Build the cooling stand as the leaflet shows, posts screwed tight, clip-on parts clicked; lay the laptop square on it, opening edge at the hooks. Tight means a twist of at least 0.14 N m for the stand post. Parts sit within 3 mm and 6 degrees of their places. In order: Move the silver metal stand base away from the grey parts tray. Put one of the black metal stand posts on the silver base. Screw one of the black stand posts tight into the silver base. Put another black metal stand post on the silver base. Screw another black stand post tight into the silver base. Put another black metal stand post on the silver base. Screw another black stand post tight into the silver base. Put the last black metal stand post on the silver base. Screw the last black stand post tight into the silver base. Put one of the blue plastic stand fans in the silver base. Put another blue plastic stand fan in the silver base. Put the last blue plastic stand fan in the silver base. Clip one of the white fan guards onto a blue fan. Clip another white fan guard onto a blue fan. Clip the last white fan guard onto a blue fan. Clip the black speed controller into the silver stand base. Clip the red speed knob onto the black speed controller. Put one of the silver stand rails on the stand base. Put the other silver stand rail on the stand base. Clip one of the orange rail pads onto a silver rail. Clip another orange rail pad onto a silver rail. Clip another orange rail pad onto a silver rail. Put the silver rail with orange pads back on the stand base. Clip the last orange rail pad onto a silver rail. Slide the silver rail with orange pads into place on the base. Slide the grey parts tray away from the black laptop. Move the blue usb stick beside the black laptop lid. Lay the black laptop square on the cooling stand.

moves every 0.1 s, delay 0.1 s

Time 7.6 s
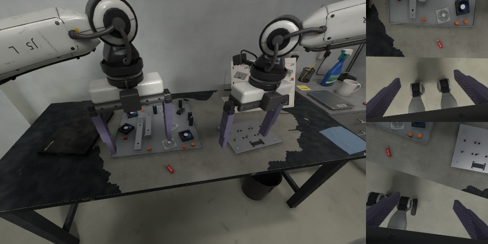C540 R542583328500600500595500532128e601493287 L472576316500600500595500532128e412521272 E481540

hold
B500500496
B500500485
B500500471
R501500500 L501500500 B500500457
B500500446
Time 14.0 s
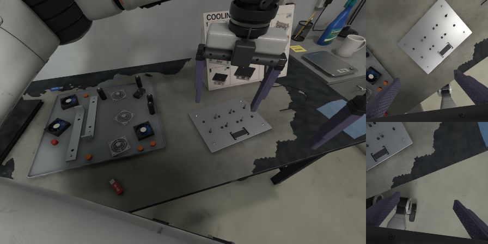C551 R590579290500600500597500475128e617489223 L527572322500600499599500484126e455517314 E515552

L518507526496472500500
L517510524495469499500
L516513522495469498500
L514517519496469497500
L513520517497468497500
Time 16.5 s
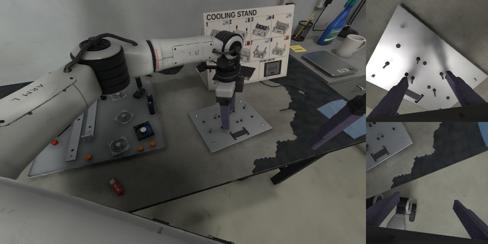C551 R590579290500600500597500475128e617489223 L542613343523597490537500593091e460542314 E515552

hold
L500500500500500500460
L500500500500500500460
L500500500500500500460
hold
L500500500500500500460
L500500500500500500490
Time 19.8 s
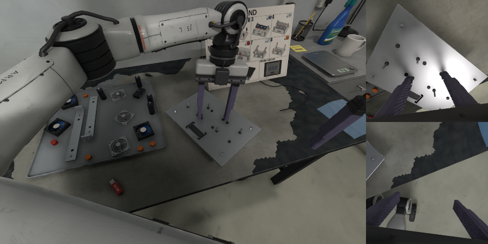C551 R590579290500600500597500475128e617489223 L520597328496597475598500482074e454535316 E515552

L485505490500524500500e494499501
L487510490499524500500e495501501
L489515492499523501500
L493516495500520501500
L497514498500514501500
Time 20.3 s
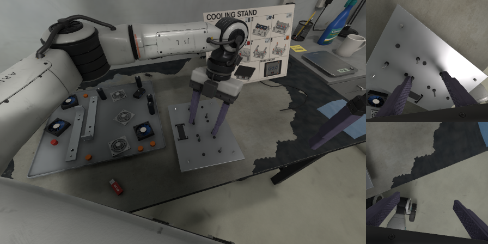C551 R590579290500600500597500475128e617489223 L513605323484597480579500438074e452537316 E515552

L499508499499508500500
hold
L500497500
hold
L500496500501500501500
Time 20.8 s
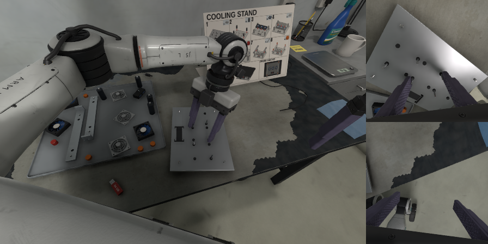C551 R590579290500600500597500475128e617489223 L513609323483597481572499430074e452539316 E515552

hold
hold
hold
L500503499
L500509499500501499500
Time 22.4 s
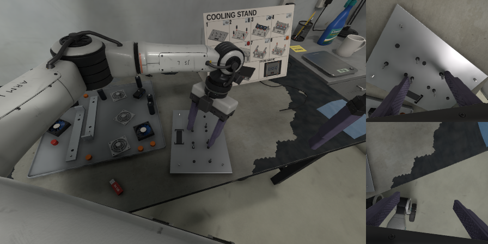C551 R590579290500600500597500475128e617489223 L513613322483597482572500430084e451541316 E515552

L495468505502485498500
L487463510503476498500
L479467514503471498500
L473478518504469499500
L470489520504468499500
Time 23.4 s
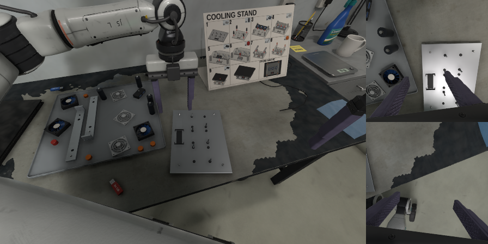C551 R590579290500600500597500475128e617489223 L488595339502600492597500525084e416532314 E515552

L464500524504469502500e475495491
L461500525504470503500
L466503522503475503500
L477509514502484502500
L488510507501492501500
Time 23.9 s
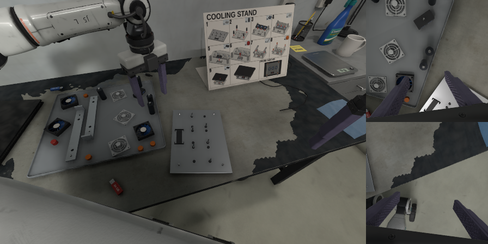C551 R590579290500600500597500475128e617489223 L469596352501600499570500571084e406531310 E515552

L495505503
hold
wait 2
L501500500500500500460
L501500500500500500460
L500500500500500500460
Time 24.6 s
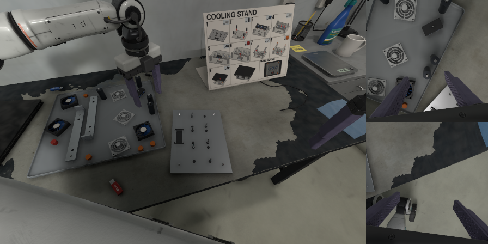C551 R590579290500600500597500475128e617489223 L467598353500600500567500574084e405532310 E515552

hold
L500500500500500500465
hold
hold
hold
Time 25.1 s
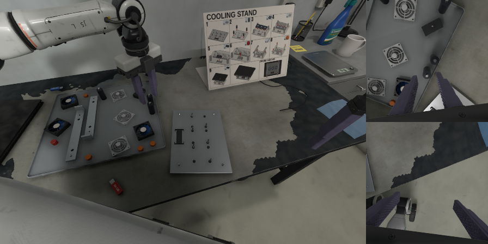C551 R590579290500600500597500475128e617489223 L467598353500600500567500574044e405532310 E515552

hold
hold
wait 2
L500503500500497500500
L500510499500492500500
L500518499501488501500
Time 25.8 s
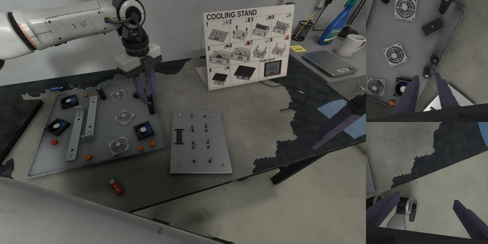C551 R590579290500600500597500475128e617489223 L467599353500600500564500577037e405532310 E515552

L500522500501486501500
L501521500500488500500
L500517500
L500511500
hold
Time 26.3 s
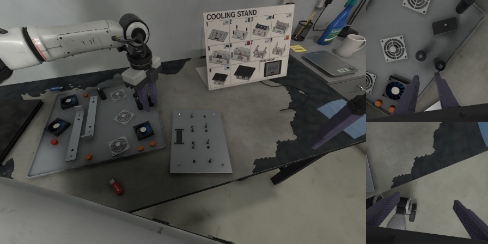C551 R590579290500600500597500475128e617489223 L467609353499600500549500587037e406537310 E515552

L500501500
hold
hold
L500487500
L500474500
L500471500
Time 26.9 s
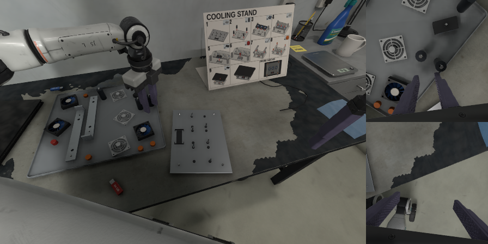C551 R590579290500600500597500475128e617489223 L467606353499600500549500587037e406534310 E515552

L500476500
L500486500
hold
hold
hold
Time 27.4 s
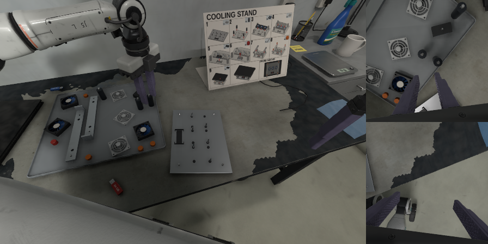C551 R590579290500600500597500475128e617489223 L467598353499600500549500587037e406532310 E515552

L494500503500493500500
L488500506500485500500
L484500508500479500500
L483500508500475500500e491497495
L484500508500474500500e493495496
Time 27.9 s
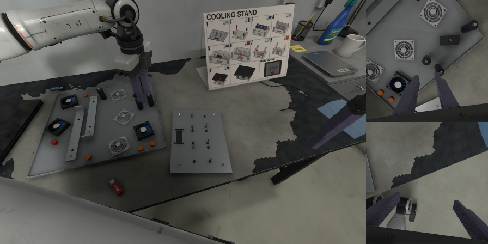C551 R590579290500600500597500475128e617489223 L461598356500600500521500598037e403532308 E515552

L484500508500475500500e493499496
L486500507500481500500
L490500505500488500500
L494500503500494500500
hold
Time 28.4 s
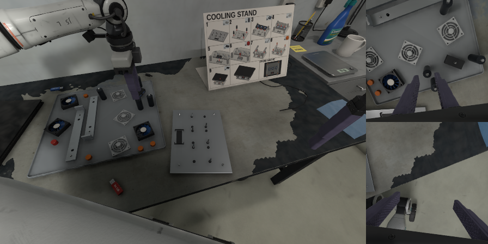C551 R590579290500600500597500475128e617489223 L454598359500600499490500599037e400532307 E515552

hold
hold
L500513499501498500500
L500526499501496500500
L500529500500496500500
L501524500
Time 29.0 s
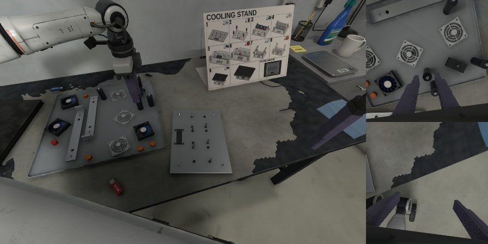C551 R590579290500600500597500475128e617489223 L454605359500600500486500599037e400535307 E515552

L500514500
hold
L500500500
hold
L500500500500500500463
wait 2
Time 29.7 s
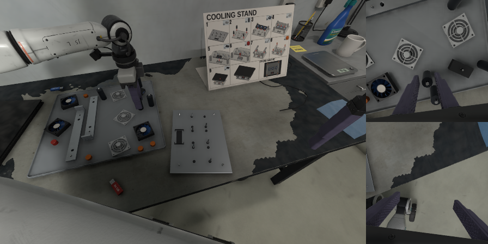C551 R590579290500600500597500475128e617489223 L454610359500600500485500599037e400537307 E515552

hold
hold
hold
L500498500500499500500
L501486499500496500500
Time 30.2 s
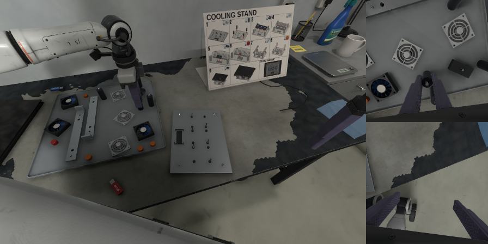C551 R590579290500600500597500475128e617489223 L454610359500600500484500599022e400536307 E515552

L505473497500492500500
L514466488500485500500
L524467479500479500500
L533479472500474500500
L538492468499471500500e514493507
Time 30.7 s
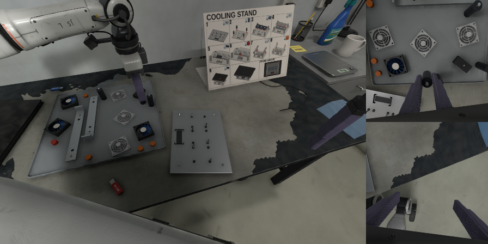C551 R590579290500600500597500475128e617489223 L464595350500600501453499588022e402531308 E515552

L539498467499469500500e517493508
L538499468500468500500
L537500468500467500500
L536500470499467499500
L535500470499467499500
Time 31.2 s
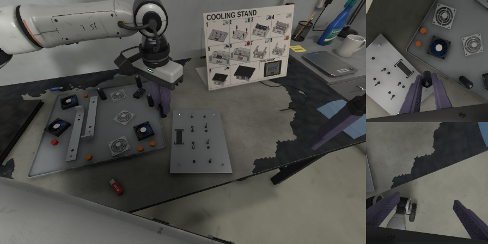C551 R590579290500600500597500475128e617489223 L485594332499600500411499545022e413528313 E515552

L535500470500468500500
L535500470500468500500
L535500470500467499500
L537500469500467499500e534492504
L538500468499468500500e537493503
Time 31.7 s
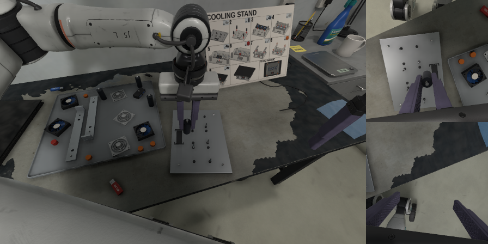C551 R590579290500600500597500475128e617489223 L506595315500600500401500484022e431526316 E515552

L539499467499469500500
L540500466500470499500
L540500467500473499500
L537500469500477500500
L527505477500484500500
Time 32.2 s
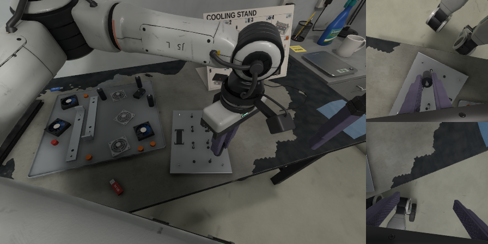C551 R590579290500600500597500475128e617489223 L527595297499600500423499436022e455524315 E515552

L515511487500491499500
L505513497500495499500
L498512503
L498508503
hold
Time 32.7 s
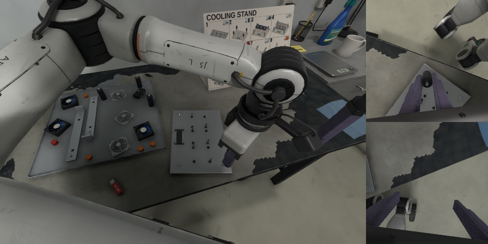C551 R590579290500600500597500475128e617489223 L531601295500600500429500429022e459526314 E515552

hold
hold
L498505503
L496511505
L496513505
L497511503
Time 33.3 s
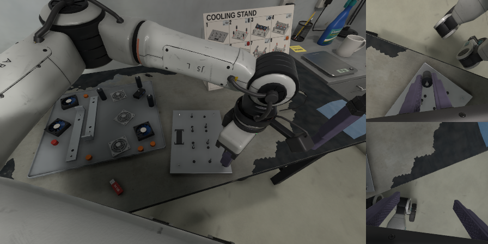C551 R590579290500600500597500475128e617489223 L530604296500600500430500429022e457529315 E515552

L498506502
hold
hold
hold
L501500500
L501501500
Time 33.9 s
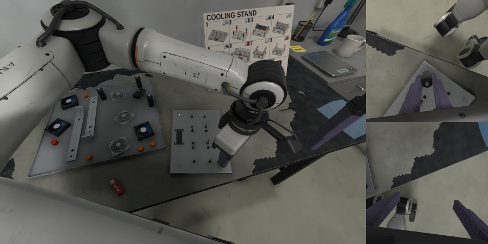C551 R590579290500600500597500475128e617489223 L529606297500600500429500429022e457529315 E515552

L500504500
L500507500
L500505500500500499500
hold
hold
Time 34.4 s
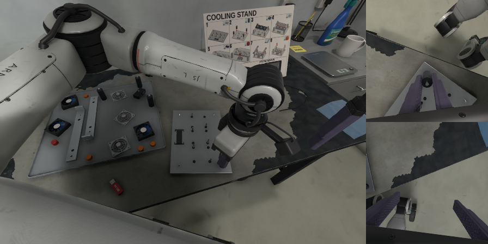C551 R590579290500600500597500475128e617489223 L529608297500600500429500429022e457530315 E515552

L500502500500525500500
L500502500500550500500
L500502500500557500500
L500502500500558500500
L500502500500558500500
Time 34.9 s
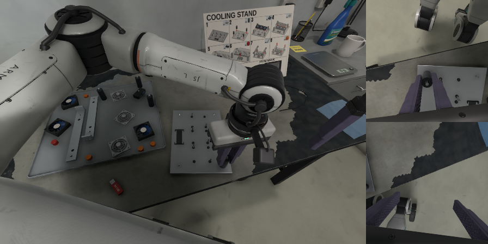C551 R590579290500600500597500475128e617489223 L529608297500600500400500503022e457531315 E515552

L500502500500558500500
L500502500499558500500
L500502500499558500500
L500502500500558500500
L500502500500558500500
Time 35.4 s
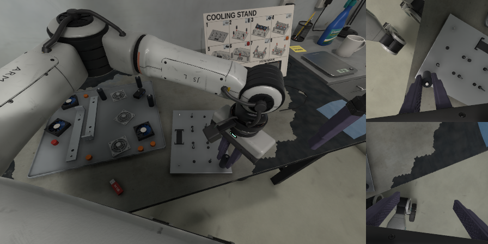C551 R590579290500600500597500475128e617489223 L529608297500600500458500591022e457532315 E515552

L500502500499558500500
L500502500499559500500
L500502500500559500500
L500502500500558500500
L500502500500558500500
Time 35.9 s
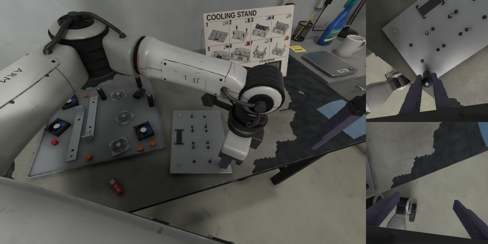C551 R590579290500600500597500475128e617489223 L529608297500600500563500578022e457533316 E515552

L500502500500558500500
L500502500500558500500
L500502500500558500500
L500502500500558500500
L500502500500558500500
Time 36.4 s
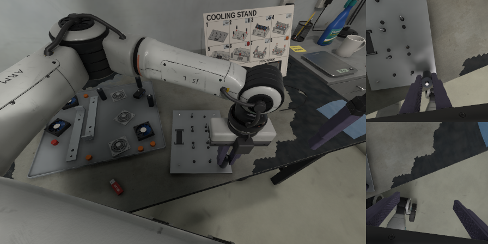C551 R590579290500600500597500475128e617489223 L529608297500600500598500479022e457534316 E515552

L500502500500559500500
L500502500500559500500
L500502500500558500500
L500502500500554500500
L500502500500534500500
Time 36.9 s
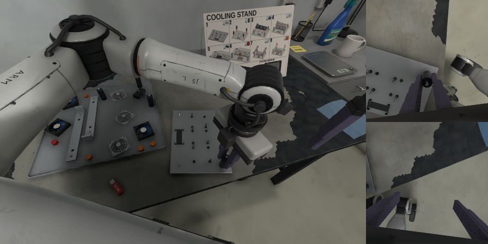C551 R590579290500600500597500475128e617489223 L529608297500600500526500403022e457534316 E515552

hold
hold
hold
L500502500500500500512
hold
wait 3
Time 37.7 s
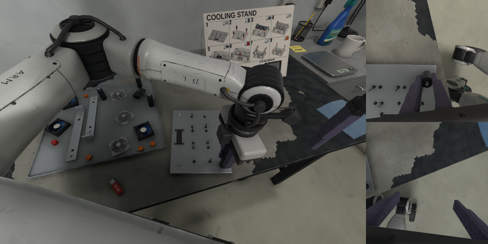C551 R590579290500600500597500475128e617489223 L529608297500600500516500401034e457535316 E515552

hold
L500500500500488500500
L500500500500464500500
L500500500500448500500e500497500
L500500500500444500500
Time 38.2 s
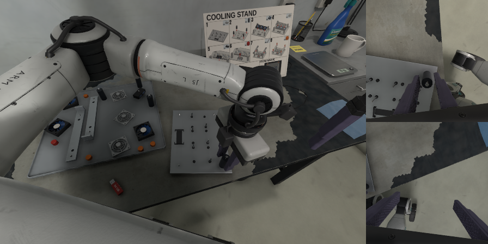C551 R590579290500600500597500475128e617489223 L529609297500600500551500414034e457534316 E515552

L500500500500444500500
L500500500500444500500
L500499500500444500500
L500499500500443500500
L500500500500443500500
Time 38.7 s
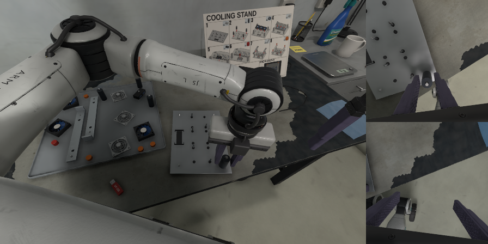C551 R590580290500600500597500475128e617489224 L529609297500600500600500505034e457534316 E515552

L501500500500444500500e500497500
L500500500500444500500
L500500500500444500500
L500500500500444500500
L500500500500443500500
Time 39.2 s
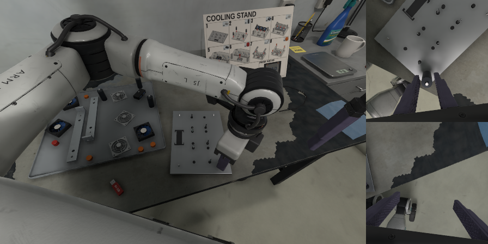C551 R590580290500600500597500475128e617489224 L529609297499600500542500591034e457534315 E515552

L500500500500443500500e499497500
L500500500500444500500
L500499500500444500500
L500499500500444500500
L500500500500444500500
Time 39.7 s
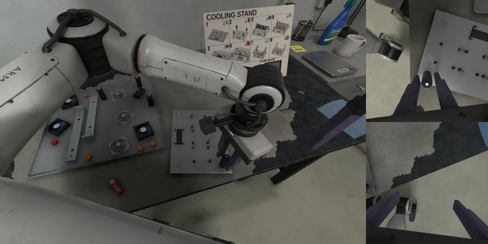C551 R590579290500600500597500475128e617489223 L529608297500600499439500579034e457532315 E515552

L500500500500443500500
L500500500501443500500
L500500501501444500500
L500500500500444500500
L500500500500443500500e502495499
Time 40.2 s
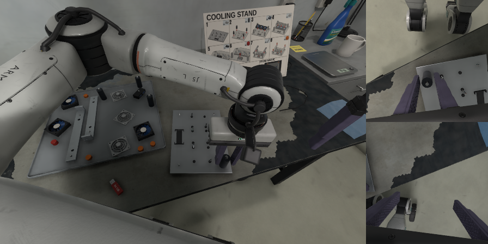C551 R590579290500600500597500475128e617489223 L529608297500600500402500482034e457531315 E515552

L500500500500457500500
L500499500500480500500
L500499500
hold
hold
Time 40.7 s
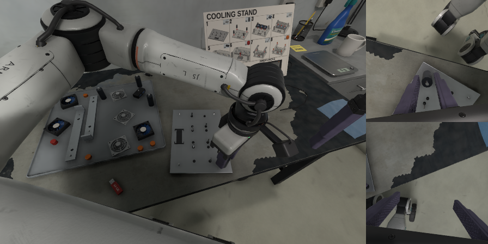C551 R590578290500600500597500475128e617489223 L529607297500600500423501437034e457529315 E515552

L500500500499500500466
hold
L500500500500500500500
hold
hold
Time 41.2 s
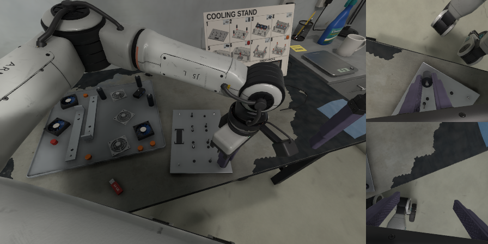C551 R590578290500600500597500475128e617489223 L529607297500600500423500437022e457529315 E515552

hold
L500500500500514500500
L500500500500537500500
L500500500500552500500
L500500500500557500500
L500500500500558500500
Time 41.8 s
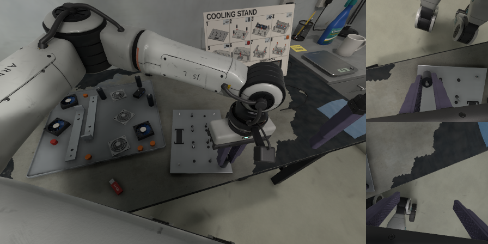C551 R590578290500600500597500475128e617489223 L529607297500600500400500502022e457531315 E515552

L500500500500557500500
L500500500500557499500
L500500500500558499500
L500501500500558500500
L500501500500557500500
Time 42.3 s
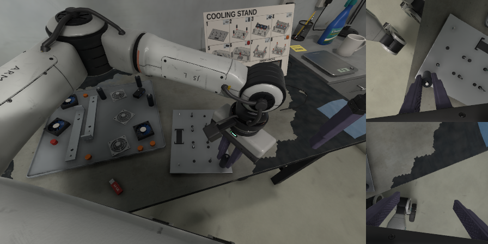C551 R590578290500600500597500475128e617489223 L529607297499600500458500591022e457532315 E515552

L500501500500557500500
L500501500500558500500e500498500
L500501500499558500500
L500501500499557500500
L500501500500557500500
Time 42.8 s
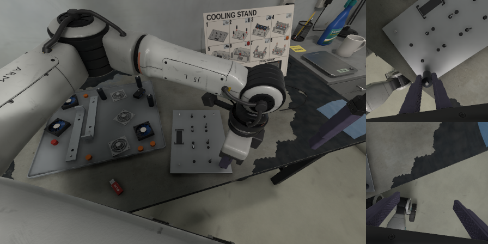C551 R590579290500600500597500475128e617489223 L529608297500600500562500578022e457532315 E515552

L500501500500558500500
L500501500499558500500
L500501500499558500500
L500501500500557500500
L500501500500557500500
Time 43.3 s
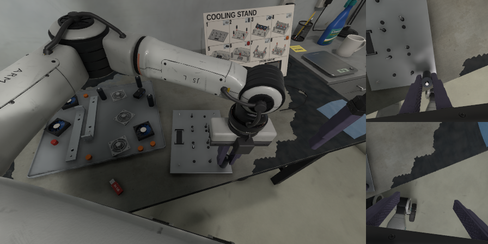C551 R590579290500600500597500475128e617489223 L529608297500600501598500479022e457533316 E515552

L500501500500558500500
L500501500500558500500
L500501500500557501500
L500501500500557501500
L500501500500545500500
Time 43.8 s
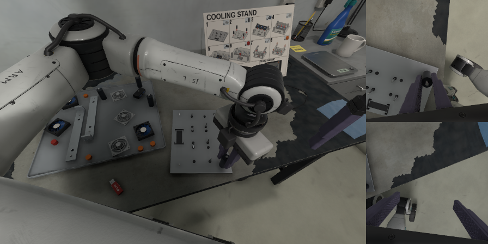C551 R590579290500600500597500475128e617489223 L529608297500600500524500403022e457534316 E515552

L500501500500521500500
hold
hold
L500501500500500500511
hold
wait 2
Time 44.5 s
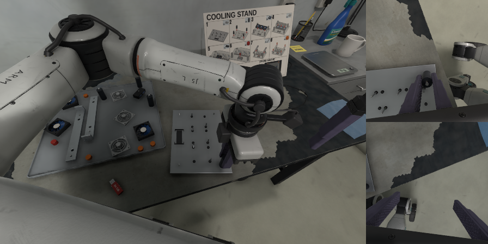C551 R590579290500600500597500475128e617489223 L529608297500600500505500400022e456534316 E515552

hold
hold
L500499500500496500500
L500499500500475500500
L500500500500454500500
